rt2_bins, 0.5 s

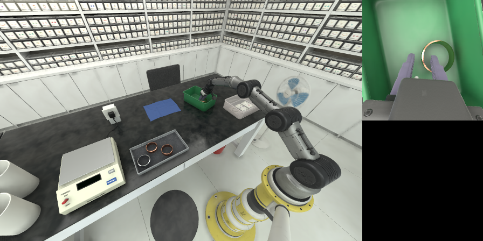R 724 -121 826, 45 -7 -89, -2 -100 7, 30. Camera 71 458 1410, 62 -36 -69, -51 -86 0

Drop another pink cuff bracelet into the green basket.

0 128 129 156 128 128 128 161
